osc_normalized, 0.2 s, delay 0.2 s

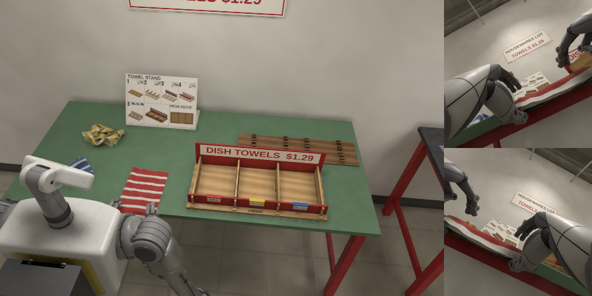R 466 -80 8, 88 21 -42, 43 0 90, 56, tips 13 14 134, 25 87 136, 7 87 135, -11 43 72. L 464 71 7, 89 -20 -42, -43 0 -90, 57, tips 12 -13 134, 25 -86 135, 7 -87 135, -11 -43 71. Base. Camera -454 -491 1363, 71 7 -70, 11 -99 1

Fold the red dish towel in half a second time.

[-0.007, -0.002, 0.007, 0.000, 0.000, 0.000, 0.17, 0.002, 0.013, 0.000, 0.000, -0.019, 0.000, 0.000, -0.020, 0.000, 0.000, 0.000, 0.000, -0.009, -0.002, 0.003, 0.000, 0.000, 0.000, 0.15, 0.002, -0.015, 0.000, 0.000, 0.018, 0.000, 0.000, 0.019, 0.000, 0.000, 0.000, 0.000, 0.000, 0.000, 0.000]
